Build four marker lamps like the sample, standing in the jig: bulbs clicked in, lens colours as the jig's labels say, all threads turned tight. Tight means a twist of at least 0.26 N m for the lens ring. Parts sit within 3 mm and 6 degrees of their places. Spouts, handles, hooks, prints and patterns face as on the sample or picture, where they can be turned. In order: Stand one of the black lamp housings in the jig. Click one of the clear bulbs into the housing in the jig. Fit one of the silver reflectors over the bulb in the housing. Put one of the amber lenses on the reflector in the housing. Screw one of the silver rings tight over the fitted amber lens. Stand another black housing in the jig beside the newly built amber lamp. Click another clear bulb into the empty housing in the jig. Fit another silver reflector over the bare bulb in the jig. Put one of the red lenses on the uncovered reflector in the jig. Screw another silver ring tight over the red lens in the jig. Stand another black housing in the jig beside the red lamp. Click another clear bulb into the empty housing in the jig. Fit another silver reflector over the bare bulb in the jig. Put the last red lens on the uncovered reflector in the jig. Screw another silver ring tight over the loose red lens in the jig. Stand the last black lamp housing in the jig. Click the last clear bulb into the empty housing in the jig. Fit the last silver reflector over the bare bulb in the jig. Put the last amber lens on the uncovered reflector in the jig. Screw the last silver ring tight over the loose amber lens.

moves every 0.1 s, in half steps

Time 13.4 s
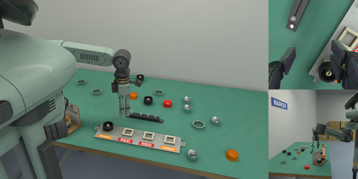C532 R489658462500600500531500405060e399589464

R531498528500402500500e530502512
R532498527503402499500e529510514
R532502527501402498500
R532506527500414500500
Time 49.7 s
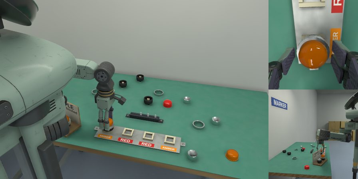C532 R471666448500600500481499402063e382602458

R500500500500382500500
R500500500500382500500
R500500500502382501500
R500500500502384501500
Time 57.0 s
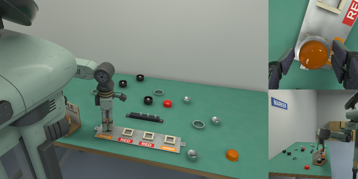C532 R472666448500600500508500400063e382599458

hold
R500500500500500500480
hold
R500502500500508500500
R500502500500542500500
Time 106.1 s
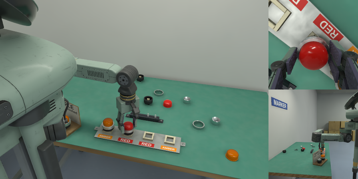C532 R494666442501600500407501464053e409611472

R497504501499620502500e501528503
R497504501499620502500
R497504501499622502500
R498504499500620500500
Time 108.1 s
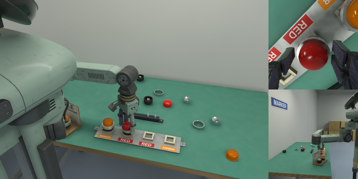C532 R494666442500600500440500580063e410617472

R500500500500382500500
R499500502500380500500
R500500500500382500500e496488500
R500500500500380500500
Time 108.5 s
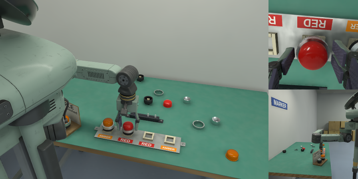C532 R494666442500600500400500509063e410614472

R500500500500380500500
R500500500500382500500
R500500500498382499500
R500500500500380500500
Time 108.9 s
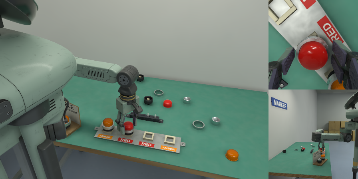C532 R494666442500600500427500432063e409610472

R500500500500380500500e496484498
R500500500500382500500
R500500500500382500500
R500500500500380500500
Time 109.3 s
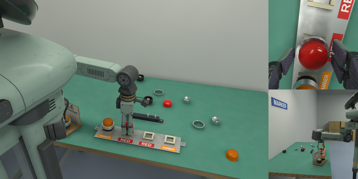C532 R494666442500600500502500400063e409606472

R500500500500380500500
R500500500500384500500
R500500500500382500500e500480496
R500500500500380500500
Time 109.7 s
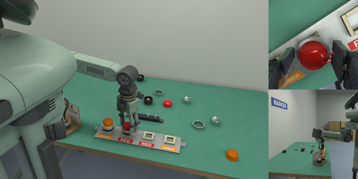C532 R494667442500600500575500434063e409601471

R500500500500380500500
R500498500500384500500
R500500500500384500500e500474494
R500500500500380500500
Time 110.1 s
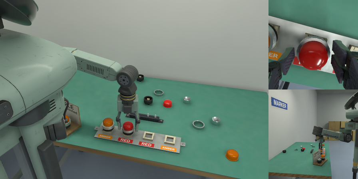C532 R494666442500600500599500510063e409595469

R500500500500380500500
R500500500500382500500e501470492
R500500500500390500500
R500500500500426500500
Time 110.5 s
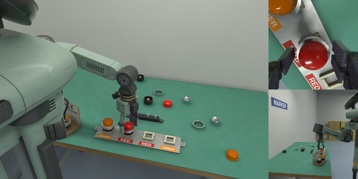C532 R494666442500600500563500578063e409589468

hold
hold
R500500500500500500500
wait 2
R500502500500500500480
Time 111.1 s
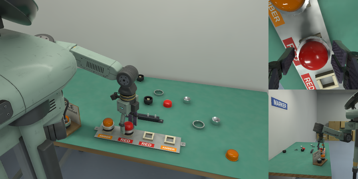C532 R494666442500600500558500581063e409588467

R500502500500508500500
R500502500500546500500
R500500500500586500500
R500500500500610500500e498536510
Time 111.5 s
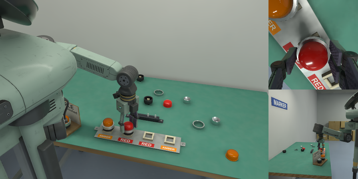C532 R494667442500600500580500561053e409590468

R500500500500614500500
R500500500500616500500
R500500500500616500500
R500500500500614500500
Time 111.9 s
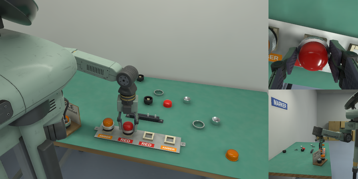C532 R494667442500600500599500485053e409597470

R500500500500614500500e500532506
R498500499499612502500
R498502499499616502500
R498502499500616500500
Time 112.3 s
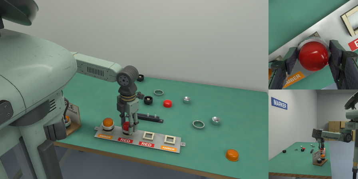C532 R494667442500600500558500418053e409602471

R500500500500616500500
R500500500499614502500
R500500500499614502500
R498500499500614500500e498528504
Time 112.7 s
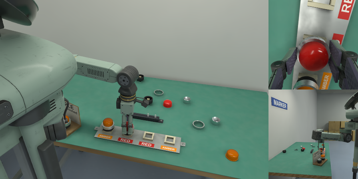C532 R494667442500600500480500402053e409606472

R498500499500614500500
R500502500500616500500
R500502500499616502500
R500500500499614502500
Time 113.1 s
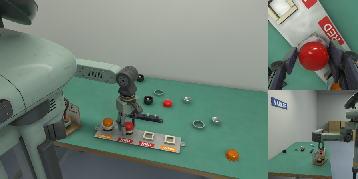C532 R494667442500600500415500447053e409611472

R500500500500614500500
R498500499500616500500
R498500499500616500500e499522502
R498500499500614500500
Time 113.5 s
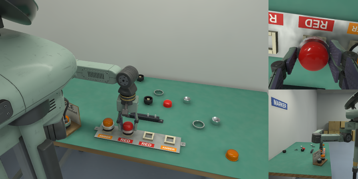C532 R494667442500600500403500524053e409615472

R500500500500614500500
R500500500500616500500
R500500500500616500500
R500500500500616500500e502514501
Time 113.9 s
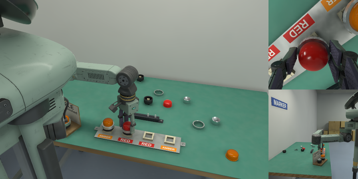C532 R494667442500600500451500587053e410617472

R500500500502610501500
R500500500500598500500
R500500500500578500500e502514501
R500500500500544500500
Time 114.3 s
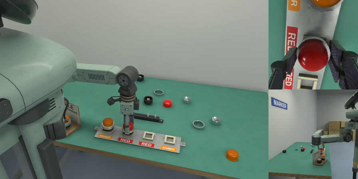C532 R494667442500600500516500599053e410620472

hold
hold
hold
R500500500500500500510
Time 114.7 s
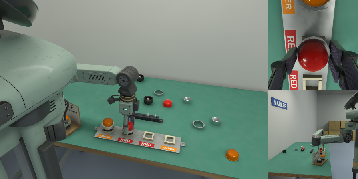C532 R494667442500600500524500597053e411620473

R500498500500492500500
R500498500500454500500
R500498500500412500500
R500500500500386500500
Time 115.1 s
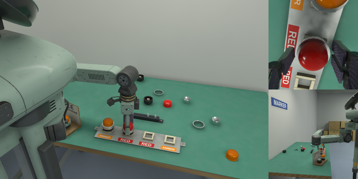C532 R494667442500600500494500600063e410619473

R500500500500382500500
R500500500500384500500e496490500
R500500500500382500500
R500500500500384500500
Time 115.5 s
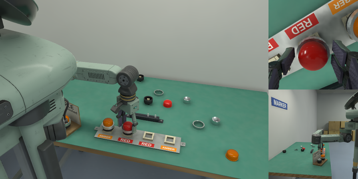C532 R494667442500600500423500563063e410616472

R500500500500388500500
R500500500500426500500
R500500500500470500500
R500500500
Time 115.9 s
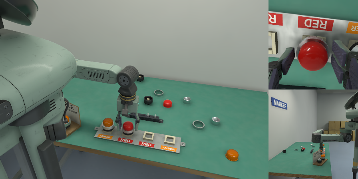C532 R494667442500600500401500515063e410613472

hold
R500500500500502500481
R500502500
R500502500500508500500
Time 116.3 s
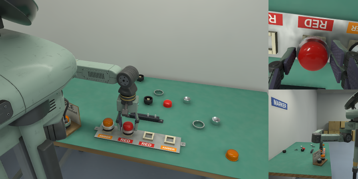C532 R494667442500600500401500516055e410613472

R500502500500544500500
R498500499500584500500
R498500499500608500500e502522501
R498502499500614500500
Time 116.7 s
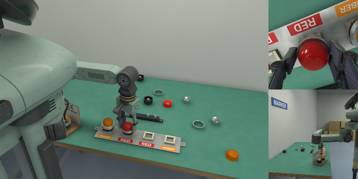C532 R494667442500600500426500567053e410616472

R498502499500616500500
R498502499499612502500
R502500501500598500500
R500500500500580500500
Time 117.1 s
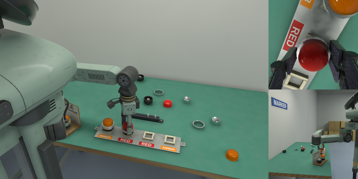C532 R494667442500600500488500599054e410618472

R500500500500548500500
hold
hold
hold
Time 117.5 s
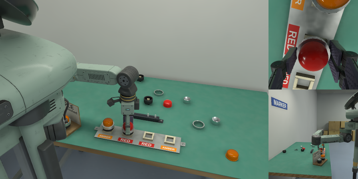C532 R494667442500600500502500600053e410619473

R500500500500514500500
R500500500500524500500
R500500500500520500500
hold
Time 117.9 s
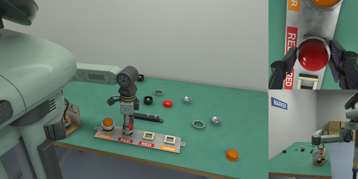C532 R494667442500600500511500599053e410619473

hold
R500500500500504500513
hold
hold
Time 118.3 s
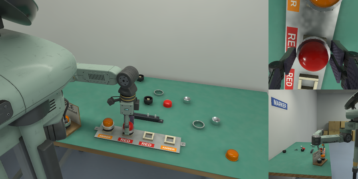C532 R494667442500600500513500599062e410619473

hold
hold
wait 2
R500496500
R500488500
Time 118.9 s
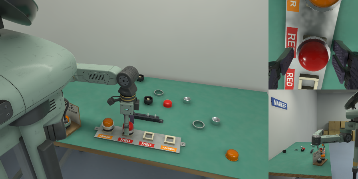C532 R494667442500600500513500599066e410619473

R500470500
R500452500
R500438500
R500438500e497436497
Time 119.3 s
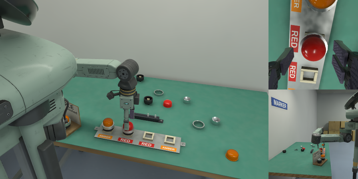C532 R494658442500600500513500599066e411614473

R500458500e493442495
hold
hold
hold
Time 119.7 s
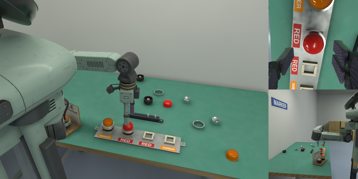C532 R494653442500600500513500599066e410607472

B501500501
B508498509
B522495524
B539492540
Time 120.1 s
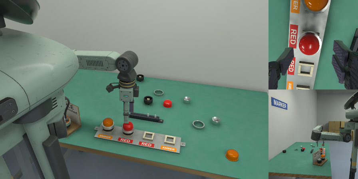C532 R494652446500600500511500599066e409607475

B552491553
B557490558
B556490559
B549491553
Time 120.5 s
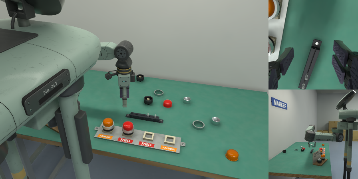C532 R489653477500600500495500600066e401607491

B538493541
B523496525
R499498497
hold
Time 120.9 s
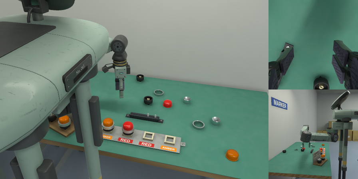C532 R485653492500600499486501599066e396607499

hold
hold
hold
hold
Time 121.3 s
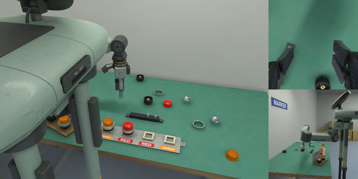C532 R484653491500600500487500599066e396607499

R510502524500484500496
R520506552500466500500
R528508579500448500500
R534508595500436500500
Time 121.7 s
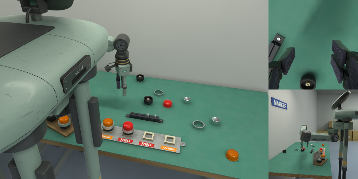C532 R488654500500600499467500594062e398606500

R538510605500428500500
R540512606502426501500
R539510608503426499500
R540510610503426499500
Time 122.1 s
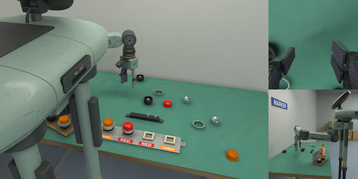C532 R496656522499600499425500566062e408604504

R539510608503426499500
R541510608503426499500
R539510608503426499500
R539510608502428501500
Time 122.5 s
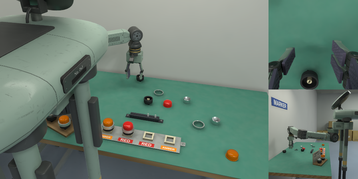C532 R504658544500600499402500519062e421604508

R540512606502428501500
R538516601503432499500
R528522577504452500500
R519524553504472500500
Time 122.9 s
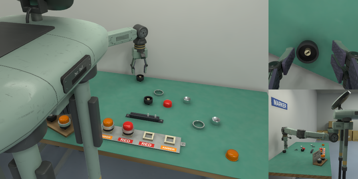C532 R511661563500600499403499475062e439606510

R511516526
hold
R502500501
hold
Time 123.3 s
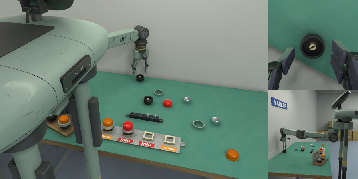C532 R512663567500600500405500470062e442607510

R500500500500500500500
R500504500
R500520500
R502540501
R502544501
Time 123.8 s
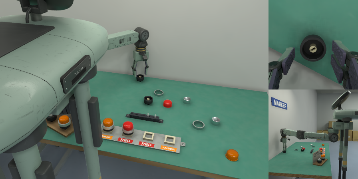C532 R512667567500600500405500470062e442609510

R500534500
R500516500
R500506500
hold
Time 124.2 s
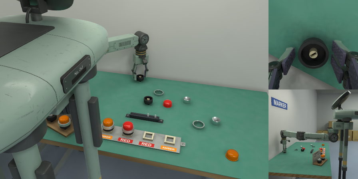C532 R512672567500600500405500470062e442611510

hold
R500500500500500500477
hold
hold
hold
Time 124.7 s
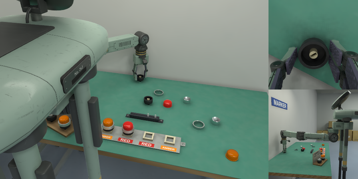C532 R512672567500600500405500470050e442611510

hold
hold
hold
hold
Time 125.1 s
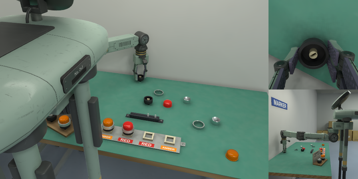C532 R512672567500600500405500470047e442611510

R500496500
R500478500
R500458496500496500500
R501442472500482500500
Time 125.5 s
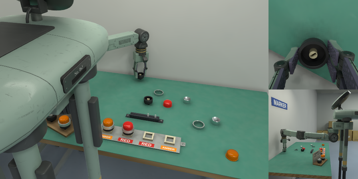C532 R512666566500600500405500468047e442609510

R502442442500466500500
R502458412500456500500
R504480393498450499500
R504494382498448499500
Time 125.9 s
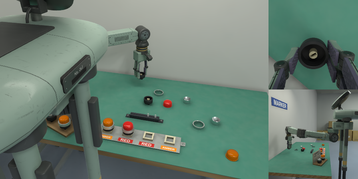C532 R513659548500600501420501440047e432603509

R505498379497448501500
R504498378497448501500
R504498378497448501500
R504500378498448499500e483488495
